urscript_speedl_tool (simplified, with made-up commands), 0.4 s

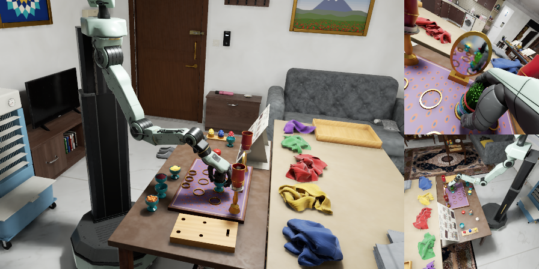R 123 789 1307, 5 99 13, 92 0 -39, 52, tips 19 19 149, 31 90 150, 8 90 150, -13 51 68. Base. Camera 1642, 2 39 92, 100 -5 0

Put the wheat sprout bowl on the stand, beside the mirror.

speedl(in_tool([-0.001, 0.000, 0.001, 0.00, 0.00, 0.00]), a=5)
rq_move(135)
set_thumb([-0.003, -0.043, 0.007])
set_index([0.002, 0.020, 0.005])
set_middle([0.000, 0.024, 0.005])
set_ring([0.000, 0.000, 0.000])
set_base([0.000, 0.000, 0.000])
